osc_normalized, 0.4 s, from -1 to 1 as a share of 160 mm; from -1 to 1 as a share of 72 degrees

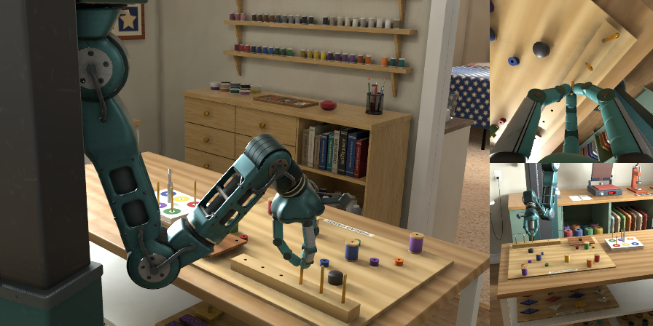R 330 -274 929, 11 -10 -99, -96 27 -13, 4, tips 0 -10 153, 10 6 153, -8 5 152. Base. Camera -633 -582 1404, 88 39 -27, 42 -91 2

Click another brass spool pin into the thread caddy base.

[-0.001, 0.001, 0.052, 0.000, 0.000, 0.000, 1.00, 0.000, 0.070, -0.049, -0.100, -0.062, -0.071, 0.090, -0.050, -0.076, 0.000, 0.000, 0.000]
